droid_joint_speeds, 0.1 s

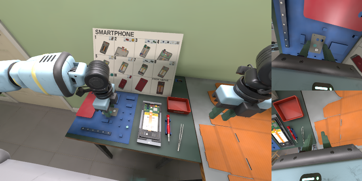R joints 149 55 -111 123 -78 82 66, 436 -242 118, 0 0 -100, -1 -100 0, 30. L joints 120 42 -96 116 85 -84 -17, 456 168 19, 0 0 -100, 100 -2 0, 43. Torso joints 310. Base. Head 9 49. Camera 221 12 445, 65 10 -75, 15 -99 0

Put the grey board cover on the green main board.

[0.00, 0.00, 0.00, 0.00, 0.00, 0.00, 0.00, 0.73, 0.00, 0.00, 0.00, 0.00, 0.00, 0.00, 0.00, 0.64, 0.000, 0.000, 0.000, 0.00, 0.00, 0.00]
